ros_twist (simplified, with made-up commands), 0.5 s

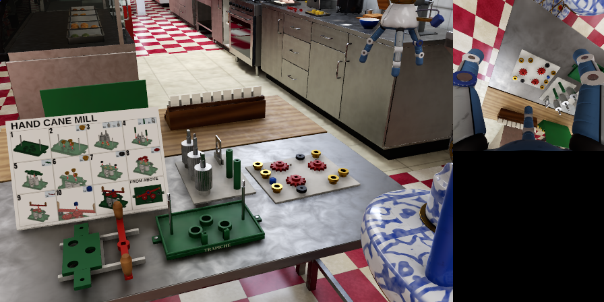R 422 -44 414, 0 0 -100, 0 100 0, 142, tips 0 -82 147, 71 41 147, -71 41 147. Base. Camera -489 648 689, 87 -23 -44, -26 -96 -1

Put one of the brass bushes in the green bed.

twist: {linear: {x: 0.000, y: 0.000, z: 0.000}, angular: {x: 0.00, y: 0.00, z: 0.00}}
gripper: {position: 0.142}
thumb: {thumb_x: 0.000, thumb_y: 0.000, thumb_z: 0.000}
index: {index_x: 0.000, index_y: 0.000, index_z: 0.000}
middle: {middle_x: 0.000, middle_y: 0.000, middle_z: 0.000}
cmd_vel: {linear: {x: 0.034, y: 0.062}, angular: {z: 0.228}}
